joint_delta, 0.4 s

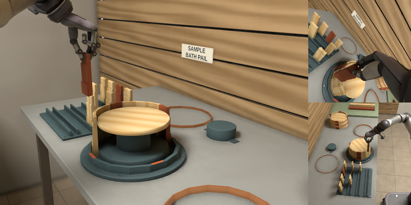R joints 110 86 89 131 -109 -77 53, 442 -254 256, 7 0 -100, 99 -12 7, 4, tips 12 30 104, 20 47 105, 5 47 105, -8 36 47. Torso joints 773. Base. Camera 50 -1004 380, 61 73 -29, 77 -64 0

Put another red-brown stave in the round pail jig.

R500732478540530563310496t501511496i498495498m500495498r500500500
